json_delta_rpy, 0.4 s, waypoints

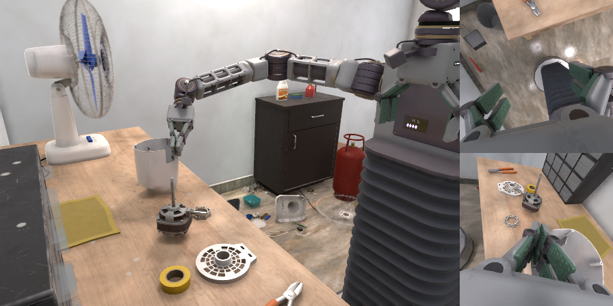R 673 -430 156, 45 68 -58, 85 -52 5, 2. L 437 135 322, -1 0 -100, 0 -100 0, 112. Camera 1003 439 490, -48 -80 -36, -86 51 0

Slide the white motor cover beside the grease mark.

{"right": {"position": {"x": -0.5, "y": 0.5, "z": -4.6}, "rotation": {"roll": -0.2, "pitch": -0.1, "yaw": 0.0}, "grip": 0.00}, "left": {"position": {"x": -0.4, "y": 0.1, "z": 0.1}, "rotation": {"roll": -0.1, "pitch": 0.0, "yaw": 0.0}}}
